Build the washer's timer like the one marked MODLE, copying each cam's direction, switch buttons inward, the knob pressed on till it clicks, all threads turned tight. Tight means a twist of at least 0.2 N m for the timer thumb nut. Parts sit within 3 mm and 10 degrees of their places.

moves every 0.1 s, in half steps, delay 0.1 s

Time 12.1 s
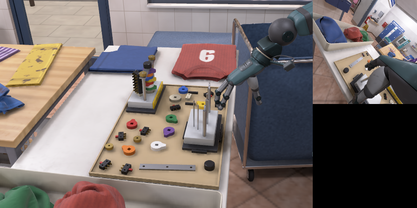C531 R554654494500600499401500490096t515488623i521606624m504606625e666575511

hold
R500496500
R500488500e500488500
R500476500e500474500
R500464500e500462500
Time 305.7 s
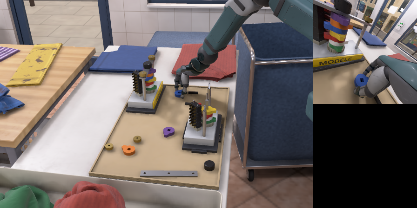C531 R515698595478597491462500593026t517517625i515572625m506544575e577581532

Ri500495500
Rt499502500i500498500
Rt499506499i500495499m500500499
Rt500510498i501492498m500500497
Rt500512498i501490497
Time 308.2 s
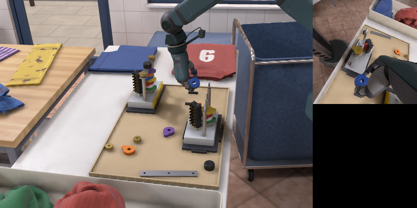C531 R526666552541580544479555419022t516520624i515569625m507545563e571564511

R527464430447406483500
R530466427446412486500
R529472425445420488500
R523484436455438491500
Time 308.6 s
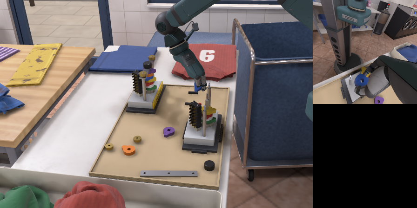C531 R530659537522591534543523413022t516520624i515569625m507545563e570561505

R515498454469460494500
R509502475483480496500
R504502490493492499500t500510499i502491498
R504500498497498499500t500507499i501494499
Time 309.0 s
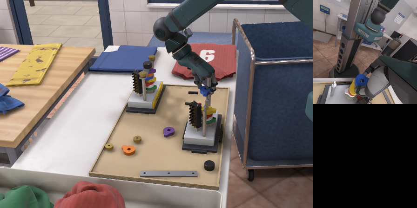C531 R533658526517597518571501429022t516520624i515569625m507545563e569560501

Rt500505499i501495499m500500501
Rm500500502
R500500500500500500500m500500503
hold
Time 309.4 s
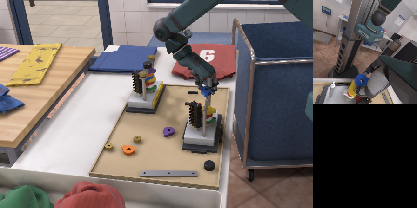C531 R534658526517597517571500430023t516519624i515569625m507545564e569560501

hold
R499506498502504499500
R499512498505506496500
R499524498
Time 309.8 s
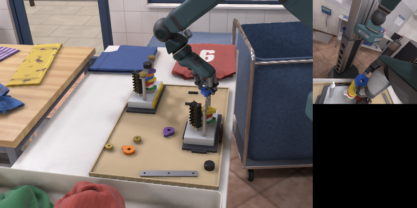C531 R534658526518597518571500429023t516519624i515569625m507545566e569560501

R500534500
R502540499
R502544499
R500548500
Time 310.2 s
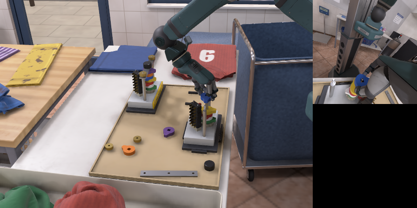C531 R534664526520596519569500428023t516519624i515569625m507545566e566563502

R500546500
R500530500
hold
hold
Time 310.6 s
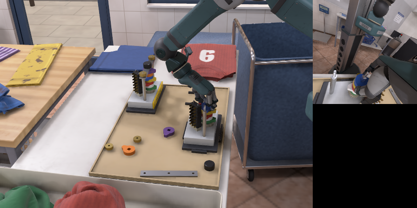C531 R534673525520596519569500428023t516519624i515569625m507545566e563568503

hold
Rt500504499i501496499
Rt500501500i500499500
Rt500499500i500501500
Rt500497500i500503500
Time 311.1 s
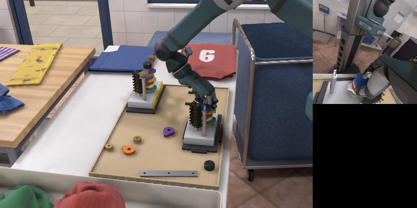C531 R534673525519596519569500428024t516519624i515570625m507545566e563568503

Rt500495500i500505500
Rt499494500i500509500m500499504
Rt499498500i500507500m500499505
Ri500504500m500500506
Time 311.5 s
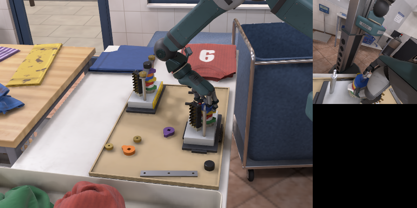C531 R534673525519596519569500428032t516514624i515577626m507544568e563568503

Rm500500505
hold
R500494500
R500470500
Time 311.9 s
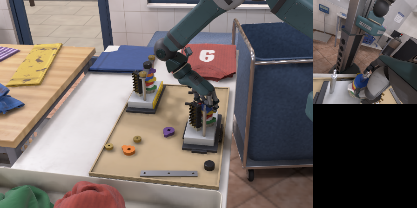C531 R534673525519596519569500428032t515514624i515579625m507544574e563568503

R496442500503502503500
R476426489519510509500
R449428476534520518500
R424466465546534531500
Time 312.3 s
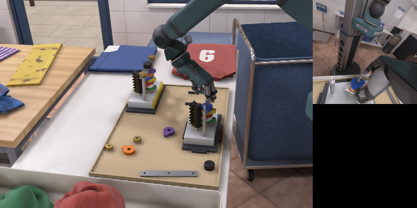C531 R530661524516595526566510425032t515514624i515579625m507544574e567561500

R409508460548544541500
R407534461544552547500
R412544468535558552500
R421548473528564556500
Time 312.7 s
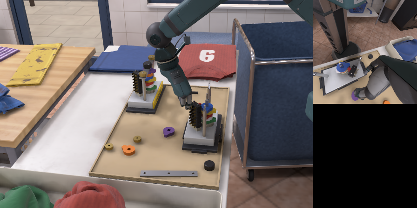C531 R511662517504585553530550419032t515514624i515579625m507544574e568556491

R424548474519566559500
R424550474509568561500
R424550474501568563500
R423552472493566566500
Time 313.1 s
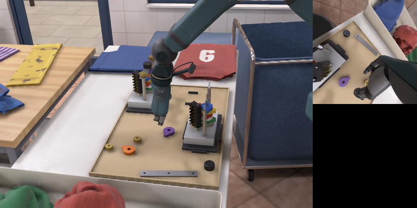C531 R495672512499578562467559426032t515514624i515579625m507544574e567556486

R420556471485562567500
R415562469478558566500
R417564468472550562500
R432554472476534547500
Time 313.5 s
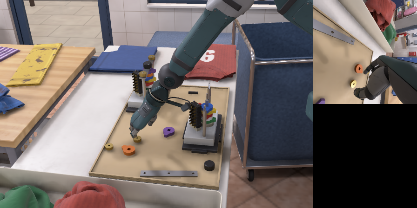C531 R478684507488583555419523447032t515514624i515579625m507544574e562562485

R453542481483520531500
R474524489491510519500
R487512495
R496506495
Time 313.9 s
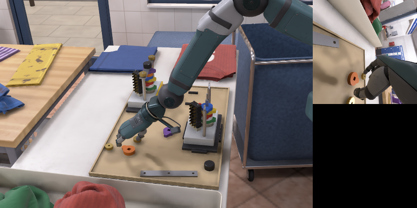C531 R468691503478585548409501458032t515514624i515579625m507544574e555572485

hold
hold
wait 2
R500516500
R498530501
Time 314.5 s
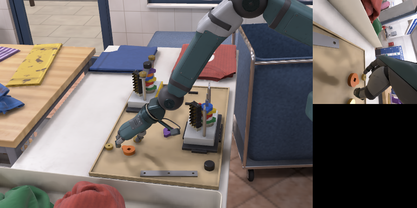C531 R468691503477585548410500457032t515514624i515579625m507544574e554572484

R498536501
R500530500
R502518499
R500508500
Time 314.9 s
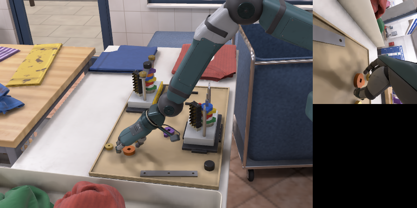C531 R468698503478585548410500457032t515514624i515579625m507544574e552577485

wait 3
Rt500501500
hold
hold
Rt500505500i500495500
hold
Rt500505500
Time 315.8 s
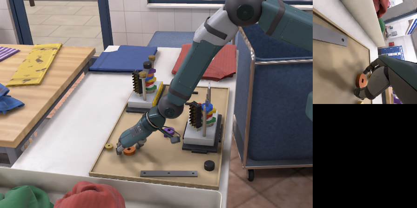C531 R468698503477585548410500457030t515516624i515578626m507544574e551578485

Rt500504500i500494500
Rt500504500i500494500
Rt500504500i500494500
Rt501504500i501493500
Rt501502500i501496499
Rt501503500i501494499m500500498
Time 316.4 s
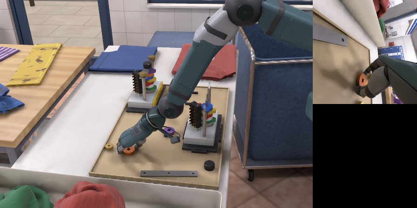C531 R468698503477585548410500457023t515520624i514573626m507544574e551578485

Rt501505499i501493498m500500497
Ri501493499
Rm500500497
R498500501490510498500
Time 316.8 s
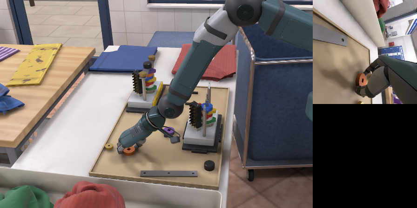C531 R468698503477585548410500457022t515520624i515571625m507544571e551578485

R497498503475526491500
R494498507461540486500
R495498509456548488500
R496500510456554493500i500495499m500500499
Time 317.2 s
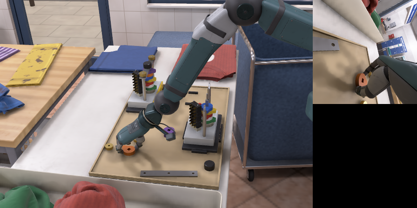C531 R467698503489592536404499472022t514520624i515571625m507544570e552578486

R498500510455556497500
R499500507461554499500
R500500506467548503500
R500502506476534504500
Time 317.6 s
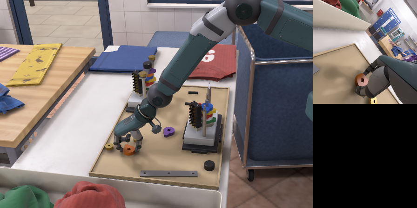C531 R467698504501600508401500511022t515520624i515571625m507544569e552578488

R500502504488518503500
R501502502494508502500
hold
hold
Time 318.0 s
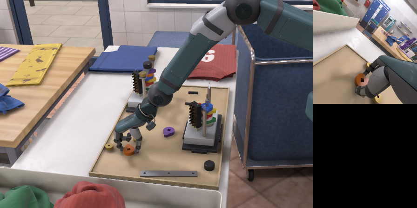C531 R467698504499600496404500528022t515520624i515571625m507544569e552578489

hold
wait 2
Rt500503500i500498500
Rt499500500i500499500
Rt500498500i500502500
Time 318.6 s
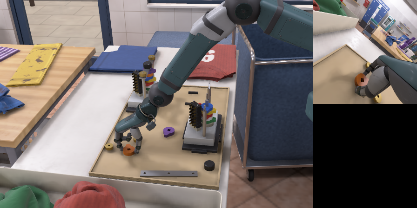C531 R467698504498600496404500528022t515520624i515571625m507544569e552578489

Rt500496500i500504500
Rt500494500i500508500m500500501
Rt500494500i500509500m500500503
Rt501494500i501509500m500500504
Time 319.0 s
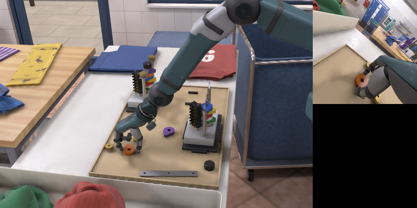C531 R468698504498600496404500528028t514516624i515575625m507544569e552578489

Rt501498500i501507500m499500504
hold
R500500500
R500500500496506500500t500504500i499498500m500500501
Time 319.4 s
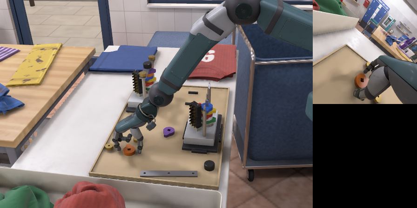C531 R467698504498600496404500528035t515513624i516582625m506544573e552578489

R501500502488516503500t501506500i500495500m500500498
R502500504485522506500t500505500m500500497
R502500504485522506500t500504500i500496500
R501500502489516505500t500498500i499500500m500500502
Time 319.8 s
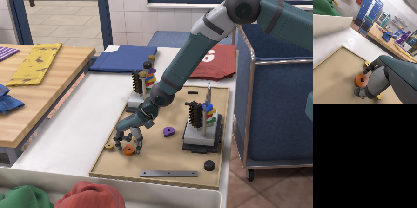C531 R468698504495599488408500539029t515517624i516578625m506544571e552578489

R501502502494510502500t500497500
Ri500501500
Rt500497500
R500500500500500500500t500497500
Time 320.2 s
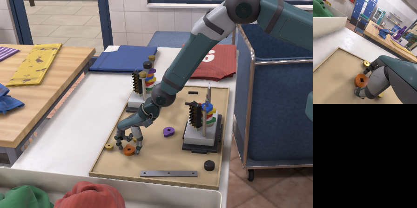C531 R468698504493599484411500545030t515516624i515579625m506544574e552578490

Rt500497500
Rt500497500
Rt500499500
Rt500501500
Rt500501500
hold
Rt500505500i500495500
hold
Rt500505500
Rt500504500i500495500
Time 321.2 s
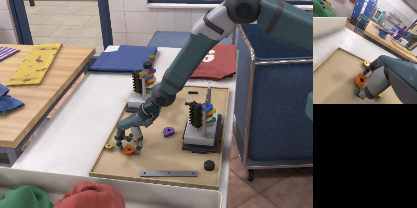C531 R468698504493599484411500545028t515517624i515575625m506544574e552578490

Rt500504500i500495500
Rt500504500
Rt500501500i499500500
Rt500503499i500497499
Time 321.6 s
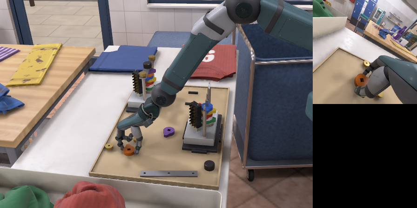C531 R468698504493599484411500545023t515519624i515572626m506544574e552578490

Rt501507499i501492499m500500497
Rt501510498i502489498
Ri501490498m500500497
Rt501511498i501490498m500500497
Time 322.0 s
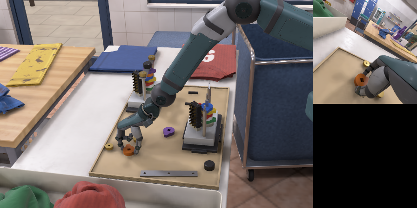C531 R468698504493599484411500545022t515520624i516570625m506544572e552578490

R504490500t500511498m500500497
R514474503500502500500m500500497
R533454512500504500500m500500497
R556436520500506500500
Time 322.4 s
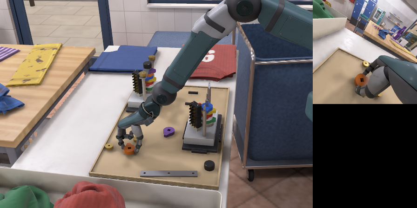C531 R469696504492598484411500545021t515521624i516570625m506544568e553576490

R576426526500508500500m500500497
R589424530500510500500
R596424533499512498500m500500497
R599426534499512498500
